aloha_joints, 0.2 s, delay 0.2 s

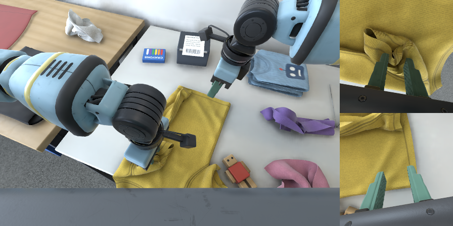R joints 126 37 -101 104 94 -73 1, 515 -130 874, 5 14 -99, 91 -42 -2, 35. L joints 115 22 -99 126 80 -84 -9, 336 45 818, 0 -1 -100, -91 42 0, 25. Torso joints 366. Base. Head 0 58. Camera 197 0 1252, 52 0 -85, 0 -100 0
[2.006, 0.379, -1.732, 2.207, 1.389, -1.459, -0.162, 0.23, 2.207, 0.638, -1.768, 1.807, 1.643, -1.273, 0.019, 0.32, 0.366, 0.000, 0.000, 0.000, -0.002, 1.020]

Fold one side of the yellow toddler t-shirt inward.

[2.002, 0.378, -1.763, 2.201, 1.367, -1.435, -0.162, 0.23, 2.206, 0.638, -1.768, 1.807, 1.643, -1.273, 0.018, 0.32, 0.366, 0.000, 0.000, 0.000, -0.002, 1.019]
